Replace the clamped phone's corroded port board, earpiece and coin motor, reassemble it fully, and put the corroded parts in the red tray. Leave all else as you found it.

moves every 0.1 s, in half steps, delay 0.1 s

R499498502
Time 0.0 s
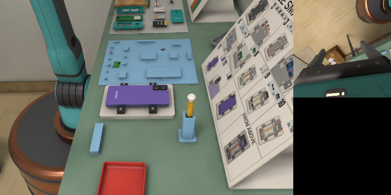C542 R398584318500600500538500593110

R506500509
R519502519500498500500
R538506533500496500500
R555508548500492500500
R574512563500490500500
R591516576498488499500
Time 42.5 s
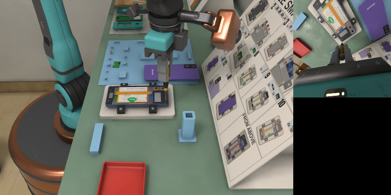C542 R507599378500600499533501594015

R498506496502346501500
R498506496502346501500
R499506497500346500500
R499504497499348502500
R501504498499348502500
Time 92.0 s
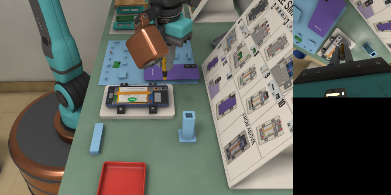C542 R508599389500600500585500448015

R496504500499346497500
R496504500501346498500
R498504499501346498500
R498504499500346500500
R498504499498346499500
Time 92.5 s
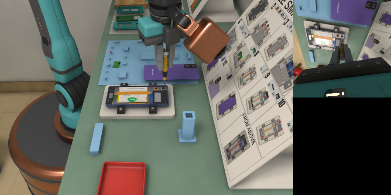C542 R508599389500600500589500545015

R498504499499346497500
R498504499501346498500
R498504499500346500500
R500502500500346500500
R500502500500348500500
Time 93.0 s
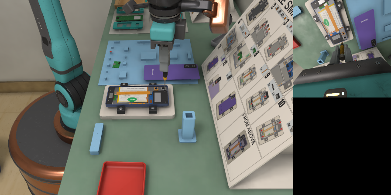C542 R508599388500600500509500600015

R500504500500348500500
R500504500500346500500
R502502501500346500500
R502502501500346500500
R502502501500346500500
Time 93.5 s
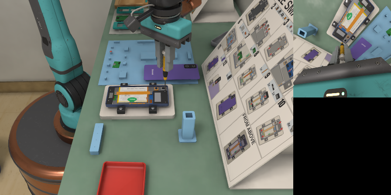C542 R508599388500600500420501561015

R502504501500346500500
R501502503500346500500
R501502503500350500500
R501502503500384500500
R499502502499428502500
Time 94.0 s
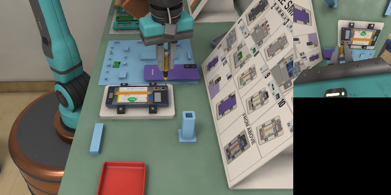C542 R509599388501600501406501465015

hold
hold
hold
hold
R497492501
R497486501500508500500
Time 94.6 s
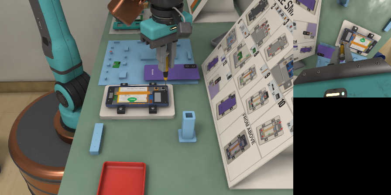C542 R509599388500600500416500445015

R497484501500544500500
R497486501500588500500
R499492502500626500500
R499494502500644500500
R499496502501648498500
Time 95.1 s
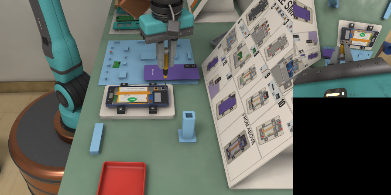C542 R508597388500600500403500477015

R497496501501650498500
R497496501499650497500
R497496501498652499500
R497496501500652500500
R499496502500652500500
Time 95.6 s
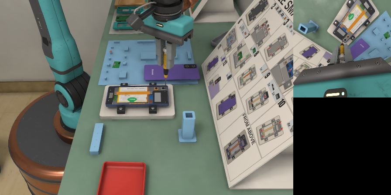C542 R508597388500600500428500570015

R499496502500652500500
R498496503498652499500
R496496502498652499500
R496496502498652499500
R496496502500652500500
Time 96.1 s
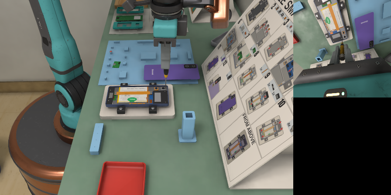C542 R508597388500600500521500598015

R499496502500652500500
R499498502500652500500
R499498502500652500500
R499498502500650500500
R499498502500650500500
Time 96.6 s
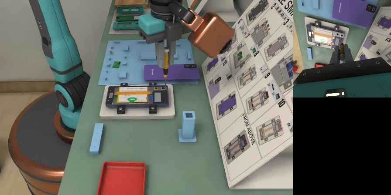C542 R508597388501600501594499533015

R499498502499652502500
R499498502501652503500
R499498502502652501500
R499498502502652501500
R499500502500652500500
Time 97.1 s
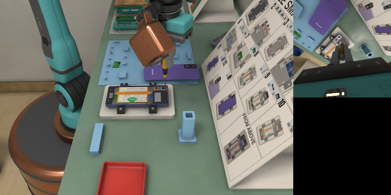C542 R508597388501600500578500438015

R499500502502652501500
R499500502502652501500
R499500502502652501500
R499500502502630501500
R499500502500588500500
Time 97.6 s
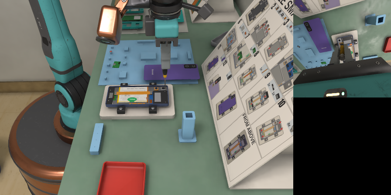C542 R508597388501600500489500401015

R499498502500546500500
hold
hold
R497498501
hold
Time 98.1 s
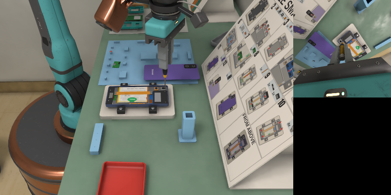C542 R508597388500600500452500412015

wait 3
R499500502
R498502499
hold
hold
R497500501
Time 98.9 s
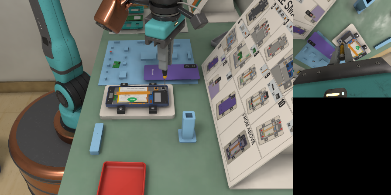C542 R508598388500600500452500412015

R499502502
R499506502
R499508502
hold
hold
hold
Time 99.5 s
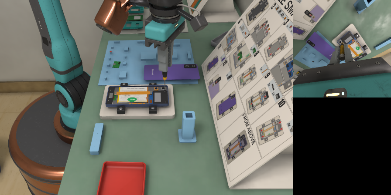C542 R508599388500600500452500412015

R499504502500456500500
R499504502500410500500
R499504502500372500500
R499504502500354500500
R499504502500350500500
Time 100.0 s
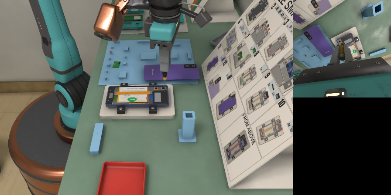C542 R508599388500600500484500401015

R499504502498348499500
R499504502498348499500
R498504503498346499500
R498504503498346499500
R499504502498346499500
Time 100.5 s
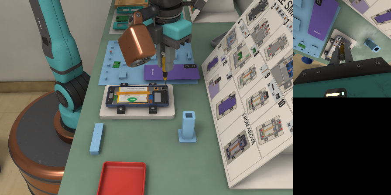C542 R508599388500600501574500433015

R497504501498348499500
R497504501498348499500
R497504501498348499500
R496504502500346500500
R497504501500346500500
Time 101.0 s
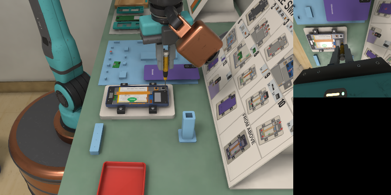C542 R508599388500600500596500528015

R497504501500346500500
R497504501500348500500
R497504501500348500500
R497504501500348500500
R497504501500346500500
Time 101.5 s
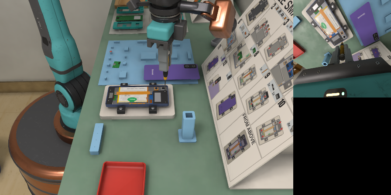C542 R508599389500600499527500596015

R497504501500346500500
R497504501500346500500
R497504501499348502500
R498504499499348502500
R498504499499348502500
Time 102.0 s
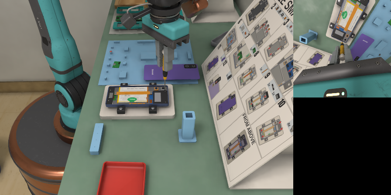C542 R508599389501600500433501574015

R498502499499346502500
R498502499499346502500
R500502500499346502500
R500502500499368502500
R500502500499410502500
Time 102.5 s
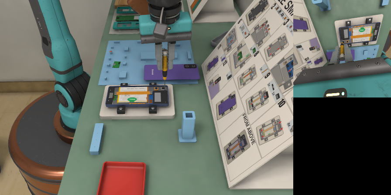C542 R508599388501600500402501482015

hold
hold
R497502501498494499500
hold
hold
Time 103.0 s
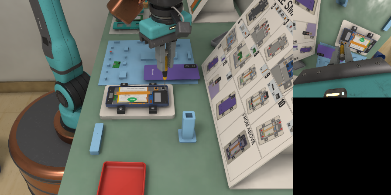C542 R508599388500600500416500446015

hold
hold
R499498502
R499492502500508500500
R499492502500546500500
R496492502500588500500
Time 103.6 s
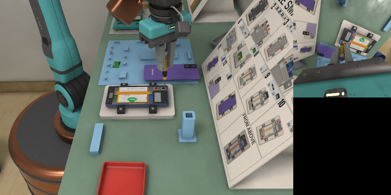C542 R508599388500600500415500447015

R496494502500624500500
R498496503500642500500
R499496502501648498500
R499498502501650498500
R499498502501652498500
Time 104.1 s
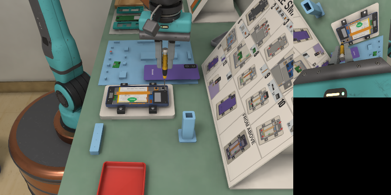C542 R508598388500600500404500526015

R499498502501652498500
R499498502500652500500
R499498502500652500500
R499498502500652500500
R499498502498652499500
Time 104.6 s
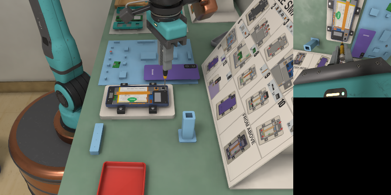C542 R508598388500600501471499596015

R500498500498652499500
R500496500498652499500
R499496502500652500500
R499498502500652500500
R497498501500652500500
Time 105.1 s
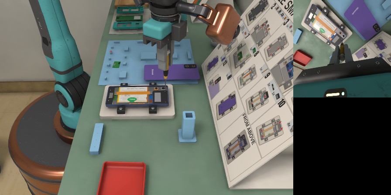C542 R508598388500600500566499575015

R497498501500652500500
R497498501500650500500
R499498502500650500500
R499498502501652503500
R499498502501652503500
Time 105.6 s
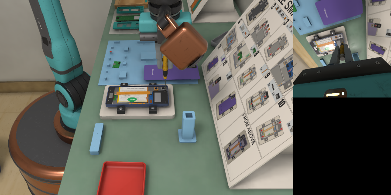C542 R508598388501600500599499484015

R497498501502652501500
R497498501500652500500
R497498501500652500500
R499498502502652501500
R499498502502652501500
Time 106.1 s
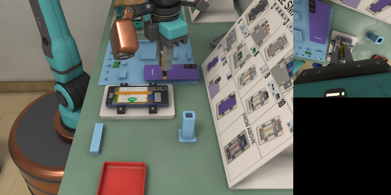C542 R508598388501600500538499408015

R499498502502652501500
R499496502502632501500
R499496502502588501500
R499498502500546500500
hold
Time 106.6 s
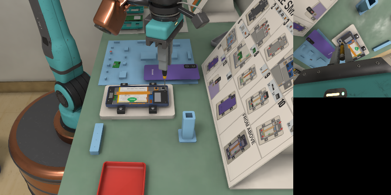C542 R508598388500600500455500411015

hold
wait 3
R499500502
R499504502
R499508502500492500500
R499506502500454500500
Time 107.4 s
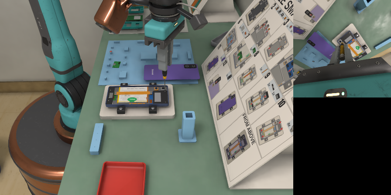C542 R508598388500600500452500413015

R499504502500412500500
R500502500500374500500
R500502500500358500500
R500502500500350500500
R499502502498348499500
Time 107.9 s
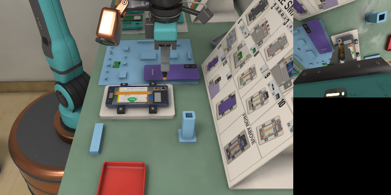C542 R508599388500600500503500400015

R499502502498346499500
R499502502499348497500
R499502502499348497500
R499502502501348498500
R498502503498346499500
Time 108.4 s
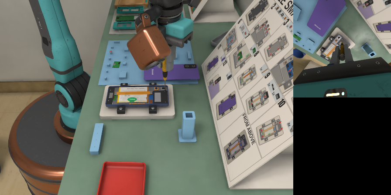C542 R508599388500600500586500449015

R498502503498346499500
R498502503500346500500
R498502503501348498500
R497502501501348498500
R497502501501348498500
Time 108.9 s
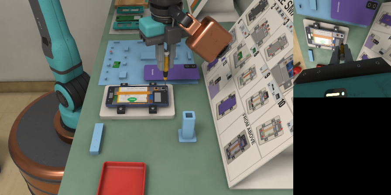C542 R508599388500600499588500547015

R497502501500346500500
R497502501500346500500
R497502501500346500500
R497502501500348500500
R497502501500348500500
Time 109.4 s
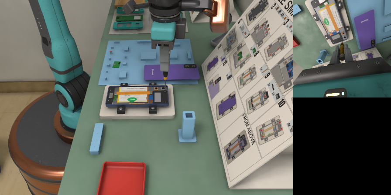C542 R508599388501600500507500600015

R497502501499348502500
R497502501499346502500
R497502501499346502500
R498502499499346502500
R498502499499348502500
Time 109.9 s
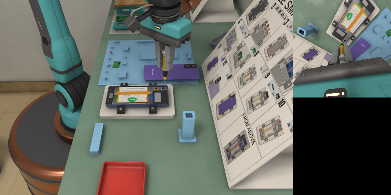C542 R508599388501600500419501559015

R500502500499348502500
R500502500499348502500
R500502500499368502500
R499502502499410502500
R497502501500452500500
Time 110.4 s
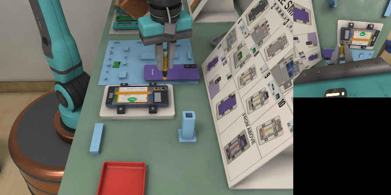C542 R508599388500600500407501464015

hold
hold
hold
hold
R499496502
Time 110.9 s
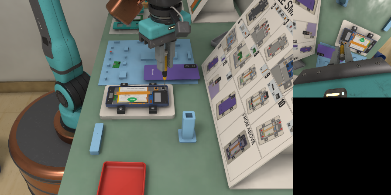C542 R508599388501600500416501445015

R499492502499508502500
R499492502500544500500
R499492502500588500500
R499494502500624500500
R499496502500642500500
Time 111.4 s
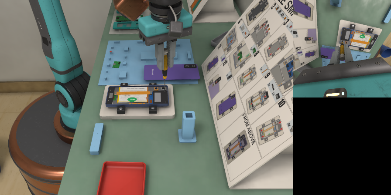C542 R508598388500600500405500469015

R499498502500648500500
R499498502501652498500
R499498502501652498500
R499498502501652498500
R499498502500652500500
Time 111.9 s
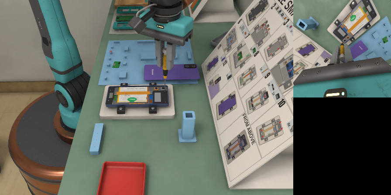C542 R508598388500600500422500562015

R499498502500652500500
R499498502500652500500
R499498502498652499500
R497498501498652499500
R497496501498652499500
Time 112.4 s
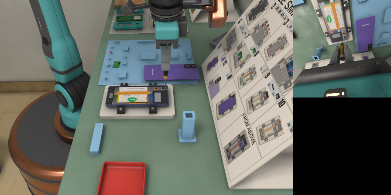C542 R508598388500600501512499599015

R497496501500652500500
R499498502500652500500
R499498502500652500500
R499498502499652502500
R497498501499652502500
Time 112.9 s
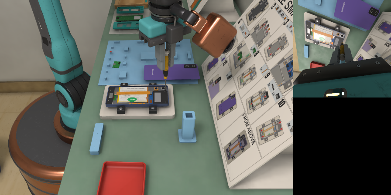C542 R508598388501600501590499543015

R497498501500652500500
R499498502500652500500
R499498502500652500500
R499498502502650501500
R499498502502650501500
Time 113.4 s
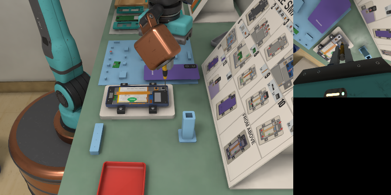C542 R508598388501600500584499446015

R497498501502652501500
R497498501502652501500
R497498501502652501500
R499498502502652501500
R499498502502632501500
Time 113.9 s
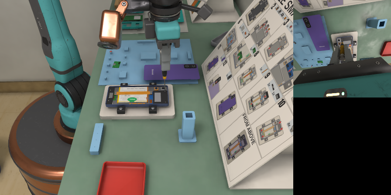C542 R508598388501600500499500400015

R499496502500590500500
hold
hold
R499498502
hold
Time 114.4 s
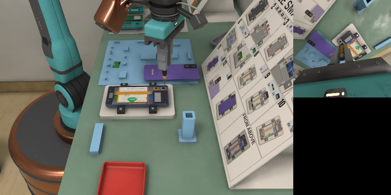C542 R508598388500600500451500413015

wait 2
R499500502
R499504502
R499508502500492500500
R499506502500454500500
R499504502500410500500
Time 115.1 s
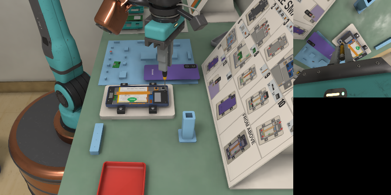C542 R508599388500600500453500412015

R499502502500374500500
R499502502500358500500
R499502502500350500500
R499502502498348499500
R499502502498348499500
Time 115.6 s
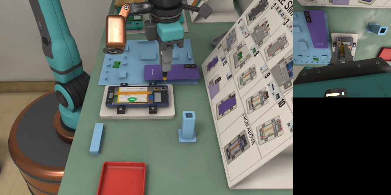C542 R508599388500600500533500406015

R499502502498348499500
R499502502498348499500
R499502502500346500500
R499502502500346500500
R499502502501346498500
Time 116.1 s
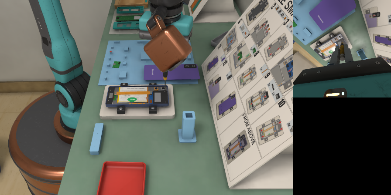C542 R508599388500600500597500478015

R497502501501348498500
R496502502501348498500
R496502502499348497500
R496502502498346499500
R497502501500346500500
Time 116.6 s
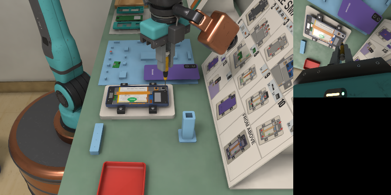C542 R508599388500600500571500571015

R499502502500346500500
R497502501502348501500
R497502501500348500500
R497502501500348500500
R497502501500346500500
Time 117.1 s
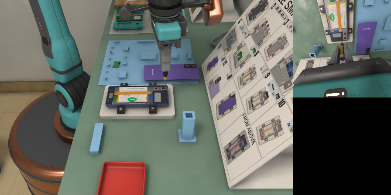C542 R508599388501600500477500597015

R500502500500346500500
R500502500499346502500
R500502500499348502500
R500502500499348502500
R497502501500348500500
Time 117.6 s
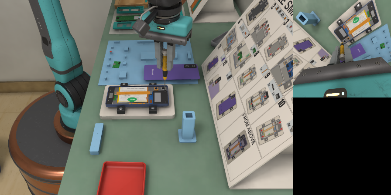C542 R508599388500600500405501532015

R497502501500348500500
R497502501500368500500
R499502502499410502500
R499502502499452502500
hold
